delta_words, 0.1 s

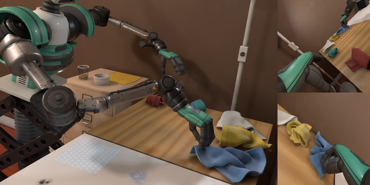R 234 448 831, 17 98 -9, 89 -19 -42, 0, tips 14 49 121, 21 55 125, 4 55 125, -13 51 122, -28 52 110. L 187 376 1393, 22 94 -26, -61 34 72, 96, tips 15 13 123, 21 -105 124, 4 -106 125, -13 -107 121, -27 -101 104. Base. Camera 670, 2 33 94, 100 -7 0

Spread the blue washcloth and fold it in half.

R up 11 away 3 tipaway 0t502510496i499490496m501497498r500500500l500501500 L right 0t500500500i500499500m500501500r500500500l499497498 B500500500
